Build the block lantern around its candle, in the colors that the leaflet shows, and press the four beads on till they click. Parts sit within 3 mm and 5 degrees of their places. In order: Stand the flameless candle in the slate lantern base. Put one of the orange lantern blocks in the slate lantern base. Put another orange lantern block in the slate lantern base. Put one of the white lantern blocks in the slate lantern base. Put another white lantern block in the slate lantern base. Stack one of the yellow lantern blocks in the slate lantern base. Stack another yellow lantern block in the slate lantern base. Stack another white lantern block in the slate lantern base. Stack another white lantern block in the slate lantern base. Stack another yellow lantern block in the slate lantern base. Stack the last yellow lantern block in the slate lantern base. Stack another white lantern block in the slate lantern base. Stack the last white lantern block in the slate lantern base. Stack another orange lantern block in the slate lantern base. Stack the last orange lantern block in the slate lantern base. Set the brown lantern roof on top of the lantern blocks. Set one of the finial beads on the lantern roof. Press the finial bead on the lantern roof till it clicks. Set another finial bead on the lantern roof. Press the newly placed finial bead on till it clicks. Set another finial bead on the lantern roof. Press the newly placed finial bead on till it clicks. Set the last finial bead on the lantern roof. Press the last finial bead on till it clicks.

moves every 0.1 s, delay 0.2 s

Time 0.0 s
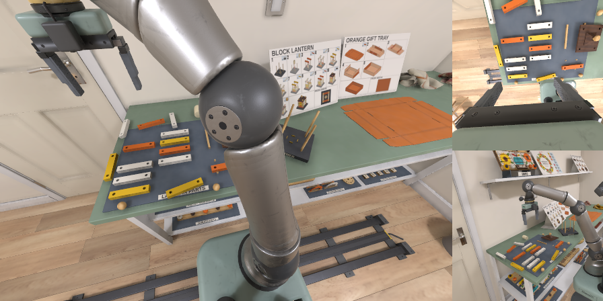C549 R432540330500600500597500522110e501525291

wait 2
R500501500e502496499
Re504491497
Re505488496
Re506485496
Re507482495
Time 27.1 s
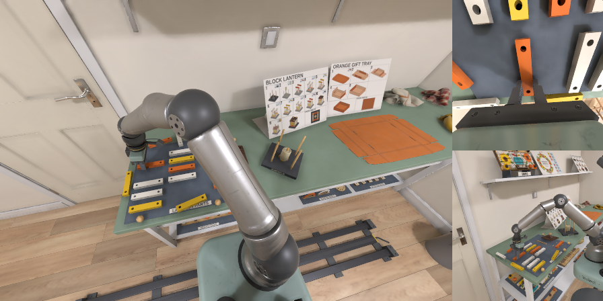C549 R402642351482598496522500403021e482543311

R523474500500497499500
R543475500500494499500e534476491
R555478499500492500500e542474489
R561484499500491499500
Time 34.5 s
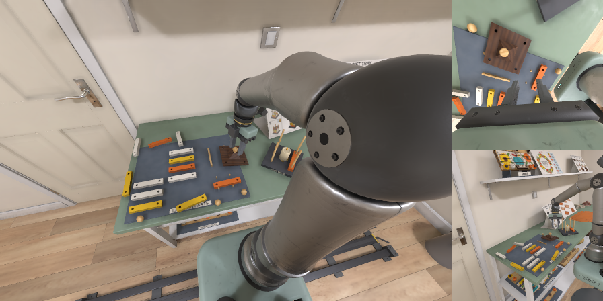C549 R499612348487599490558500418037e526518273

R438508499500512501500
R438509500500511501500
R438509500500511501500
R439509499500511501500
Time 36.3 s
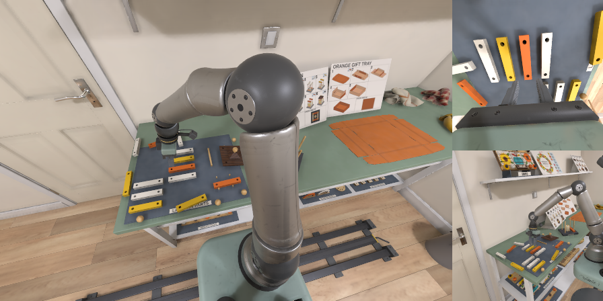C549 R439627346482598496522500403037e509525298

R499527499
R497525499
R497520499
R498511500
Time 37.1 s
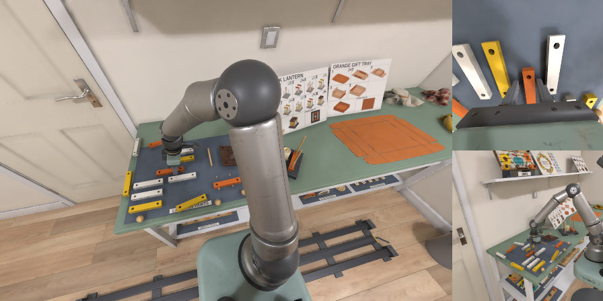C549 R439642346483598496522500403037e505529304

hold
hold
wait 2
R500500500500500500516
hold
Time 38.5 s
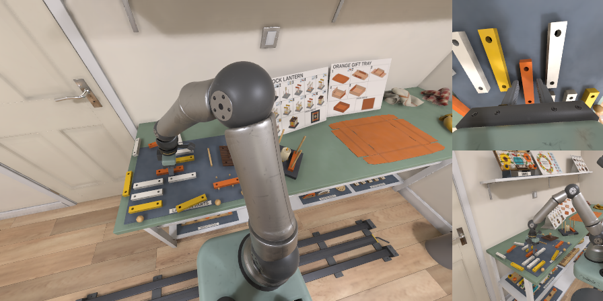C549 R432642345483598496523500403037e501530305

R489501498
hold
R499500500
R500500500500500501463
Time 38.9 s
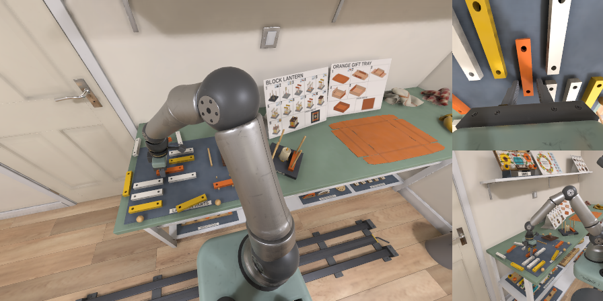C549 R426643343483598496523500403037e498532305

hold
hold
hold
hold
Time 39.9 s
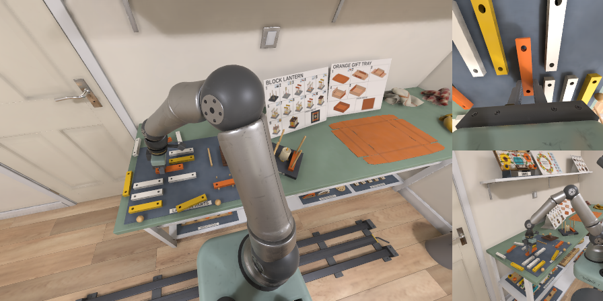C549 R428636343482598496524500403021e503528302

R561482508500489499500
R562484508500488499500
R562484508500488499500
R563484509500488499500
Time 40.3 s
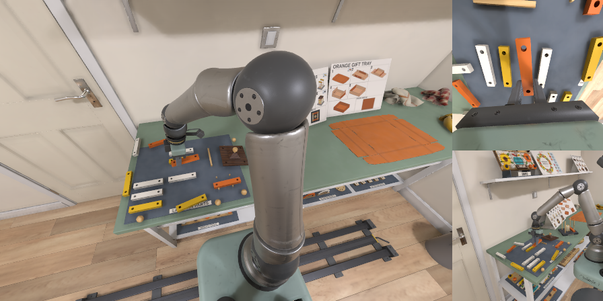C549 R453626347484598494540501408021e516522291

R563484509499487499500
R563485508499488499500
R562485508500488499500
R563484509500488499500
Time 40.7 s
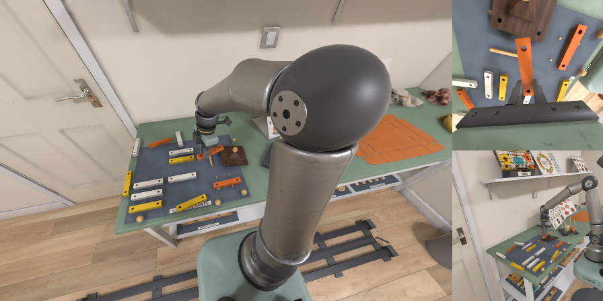C549 R481619350485598491557500418021e523519282

R563484509499488499500
R563484509499488499500
R563485509500487499500
R563485509500487500500
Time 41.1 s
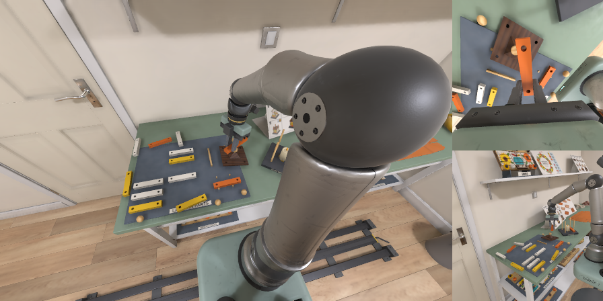C549 R508612354488598488571500429021e527519279

R562484508499488500500
R561484508499489500500
R557487508499489500500
R540499506499492499500
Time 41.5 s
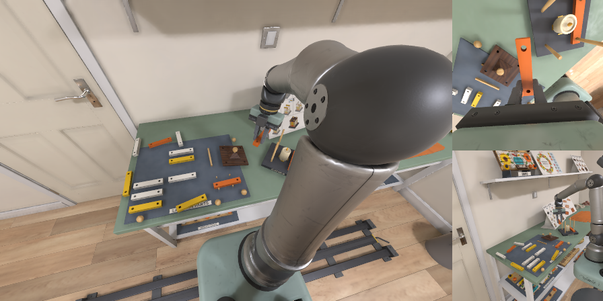C549 R536605358490598485583500444021e531519282

R521509503500496499500
R508507501
R502502500
hold
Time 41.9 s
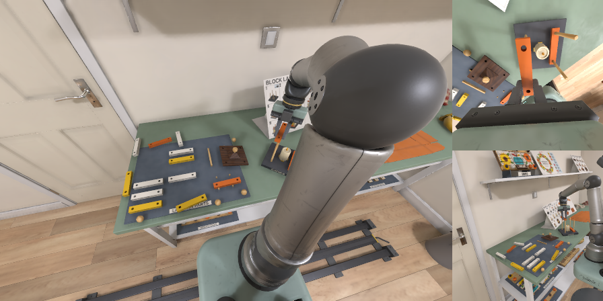C549 R551605360491598484588500453021e533520286

hold
R500504500
R500507500
R500507501
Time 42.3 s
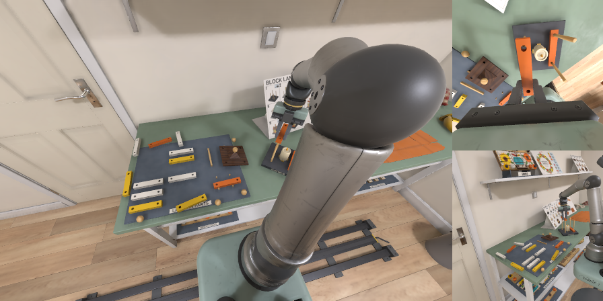C549 R551606360492598484588500453021e533520286

R500506500
R500504500
hold
hold
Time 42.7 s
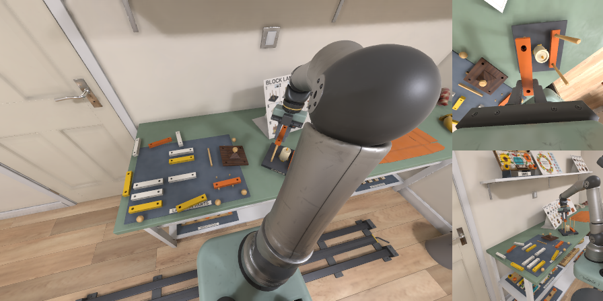C549 R551608360492598484588500453021e533520287

hold
R500507500
R500516500
R500526500
R499534500e507504512
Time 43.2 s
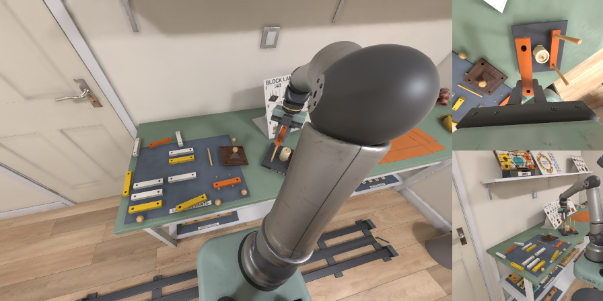C549 R552611360492598484588500453021e534521289

R500539500
R500539500
R499536500
R500531500500500500500
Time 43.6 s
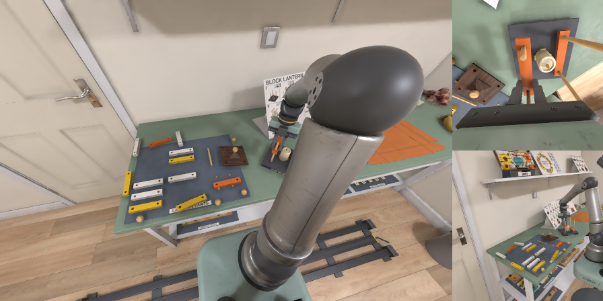C549 R551626360491598484588500453021e537523295

R500522500
R500513500
R500505500
hold
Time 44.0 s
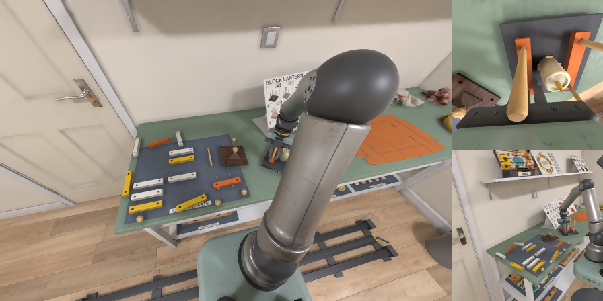C549 R551638360491598484588500453021e538525301

hold
R500500500500500500510
R500500500500500500503
R500498500
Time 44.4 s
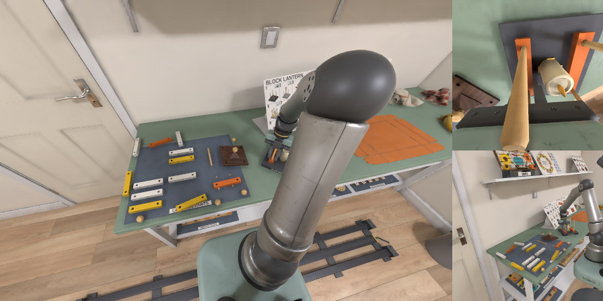C549 R551639360491598484588500453025e538525301

R500491500
R500482500
R500466500
R500451500
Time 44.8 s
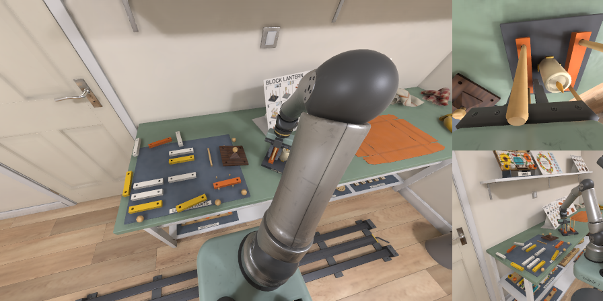C549 R551635360491598484588500453024e538524299

R500442499
R497441499500498500500
R483456496501491501500
R466475492502483501513
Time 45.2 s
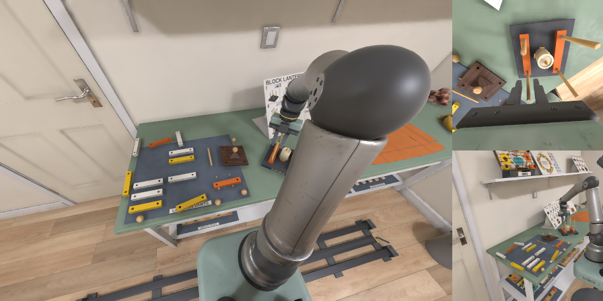C549 R551611360492598484589500454024e534521287

R451492489503476501500
R443503487504471501500
R441508486504470500500
R440509485503470500500
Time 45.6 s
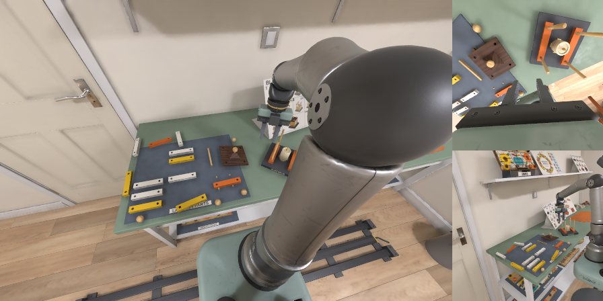C549 R531605355496599487599503487037e529518277

R440509486503470500500
R441509487503470500500
R441508486502469500500
R441508486501470500500
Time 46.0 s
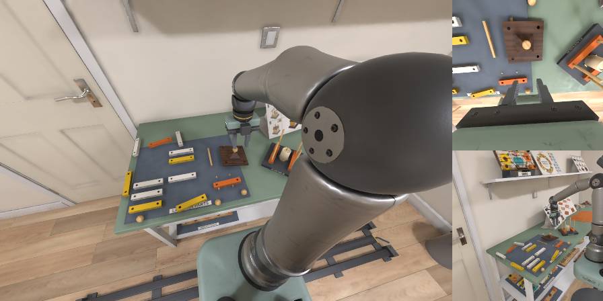C549 R504609349502600492594501534037e525518273

R440509486501470499500
R440509486501470499500
R440508486501470499500
R441508487501470498500
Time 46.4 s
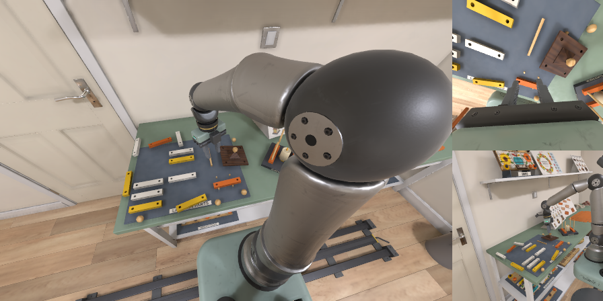C549 R477613342507600495568499573037e521519278

R440509487500470497500
R440509486499470497500
R441508486499470497500e474515536
R441508486499470497500
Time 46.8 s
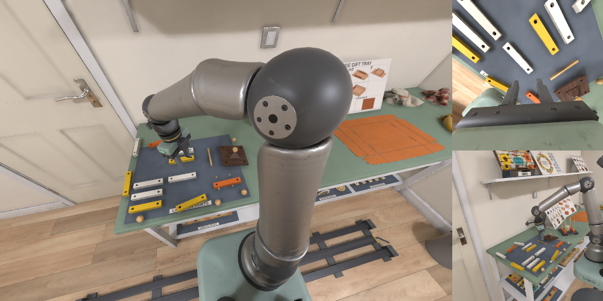C549 R450617336513599500527497596037e512523291

R444511487498470497500
R450514488498473497500
R469518493499484498500
R486519496
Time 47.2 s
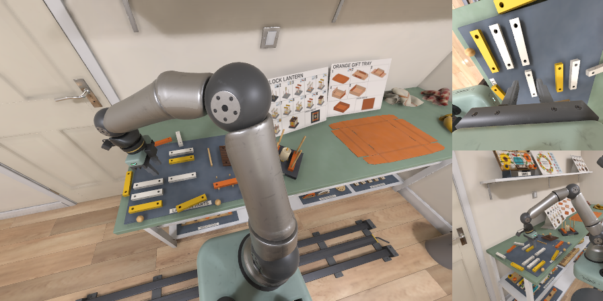C549 R426622330518598504482499598037e497532305

R497512499500499501500
hold
hold
R500500500
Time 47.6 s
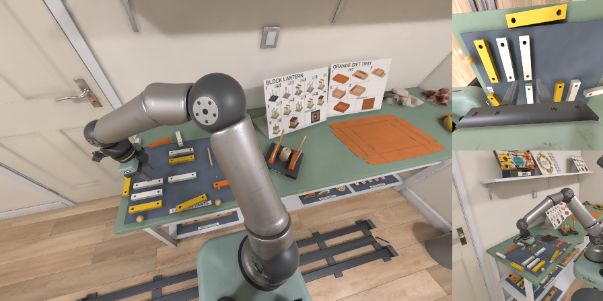C549 R422627330517598504477500597037e493535308

hold
hold
R497509500
R494518499
R497524500
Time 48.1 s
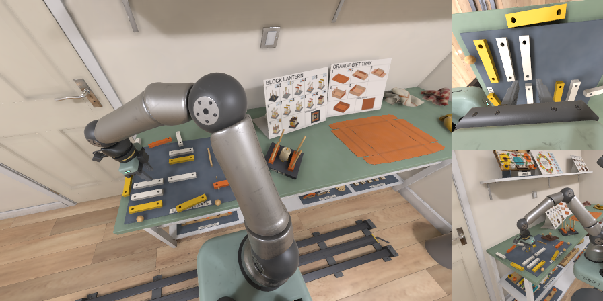C549 R422628330517598504477500597037e492535308

R502527501
R503525501
R503520500
R502511500500500500500
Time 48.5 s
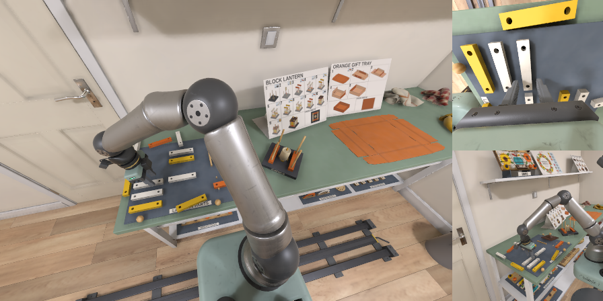C549 R422640330517598504477500597037e489539311

hold
hold
R501499500500500500463
hold
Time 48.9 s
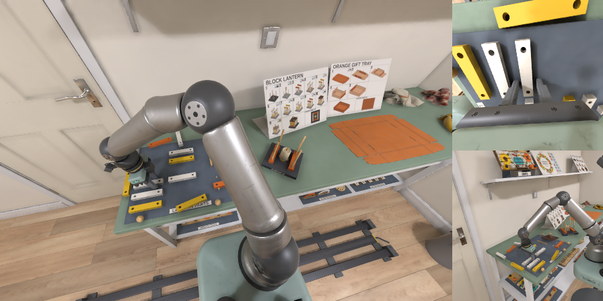C549 R422643330517598504477500597037e489540312

R500500500
hold
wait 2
R500491500
R504480501
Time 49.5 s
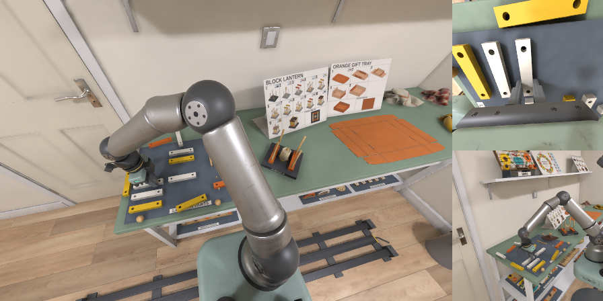C549 R422642330517598504477500597021e489540312

R519474505500503500500
R537473509500505500500
R550478512500506500500
R555484513500508500500
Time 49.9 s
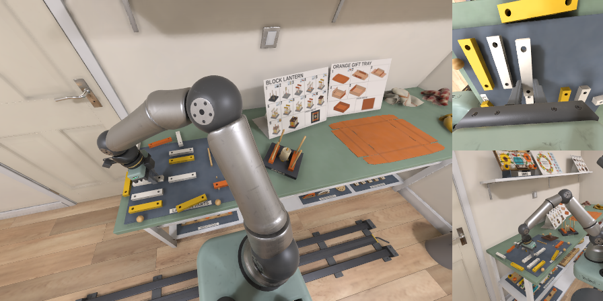C549 R428634331517598504480500598021e498533307

R557486514499508500500
R558486514499508500500
R558486515500508500500
R558486515500508500500
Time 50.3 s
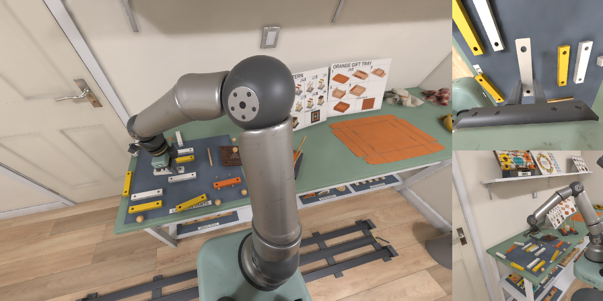C549 R453626337517599501491500600021e513524295

R558486514500508499500
R558486514500508499500
R558486514500507499500
R558486514500507500500
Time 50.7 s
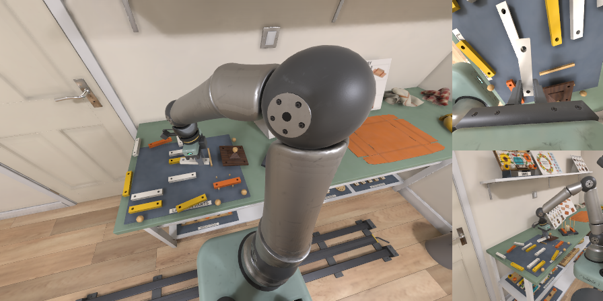C549 R479620344517599500504500600021e521519282

R557486514500508500500
R558486515500508499500
R558487515500508499500
R557486514500508499500
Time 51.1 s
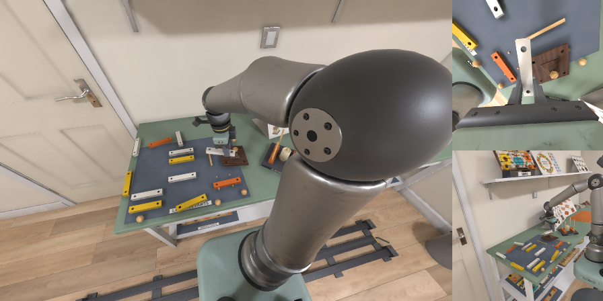C549 R505614350516599497516500599021e524518274

R557486514500508499500
R558486514500507499500
R558487515500507499500
R558487515500507499500
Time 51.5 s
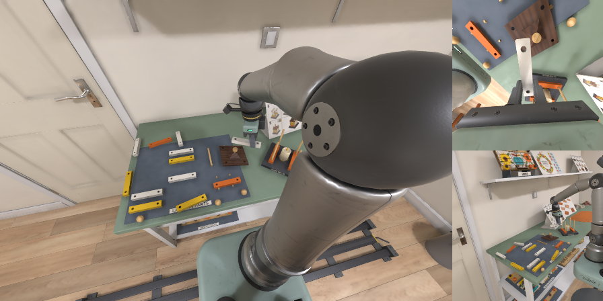C549 R531607356516599495528500596021e527518275

R558489515500507500500
R558490514500507500500
R557494514500508499500
R553500513500508499500
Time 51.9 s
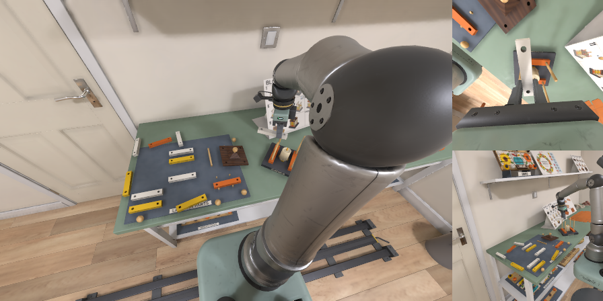C549 R557602363515599493538501593021e533519283

R536508508500506499500
R517514504e510503508
R504510502
hold
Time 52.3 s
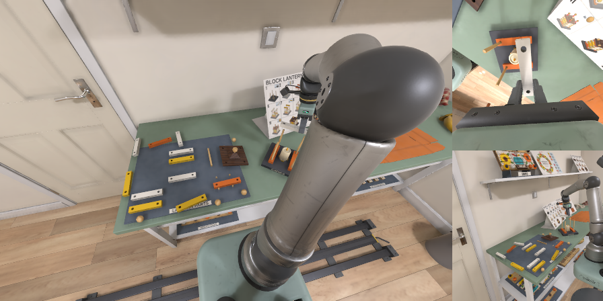C549 R576603367515598491547501588021e539522291

R499500500
hold
hold
hold
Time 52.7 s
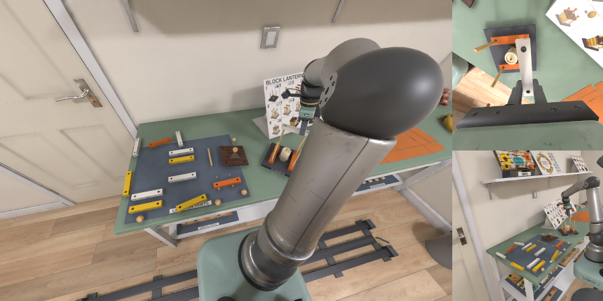C549 R577605368516598491547500588021e539522291

R500503500
R500507500
R500508500
R500506500
R500503500
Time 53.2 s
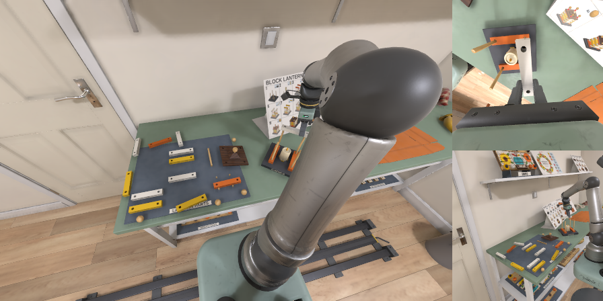C549 R577607368516598491547500588021e539522291

hold
hold
R500509500
R500520500
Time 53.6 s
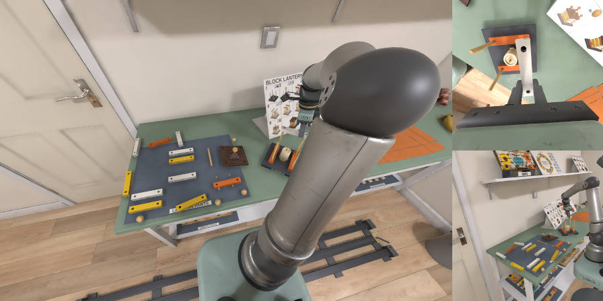C549 R577608368516598491547500588021e539522292

R500532500
R500540500
R500543500
R500539500
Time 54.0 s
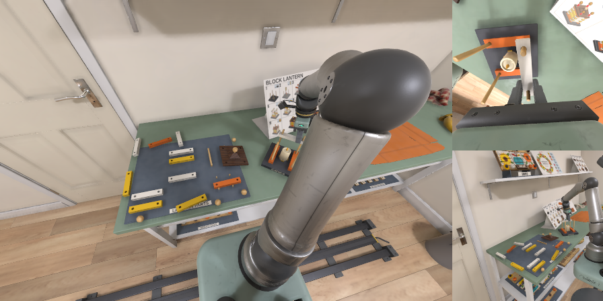C549 R577622368516598491547500588021e541524296

R500528500
R500516500
R499507500
hold
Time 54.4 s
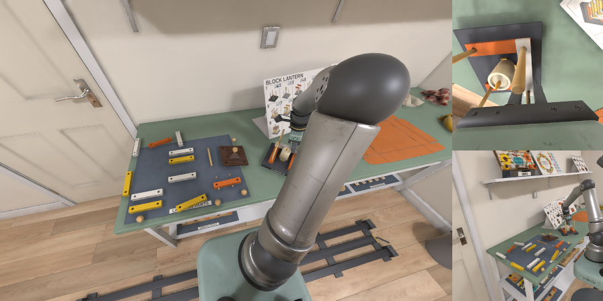C549 R577635368516598491547500588021e544526302

R500500500
hold
R500500500500500500510
R500500500500500500503
R500498500
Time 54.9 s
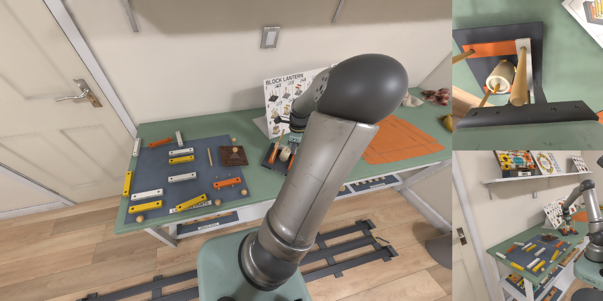C549 R577635368516598492547500588025e544527302

R500492500
R500483500
R500469500
R500457500
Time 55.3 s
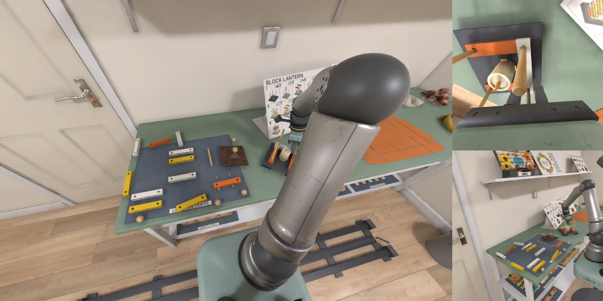C549 R577631368516598492547500588024e543526300

R500447500
R497445499
R479460493500498500500
R459480487500495500513
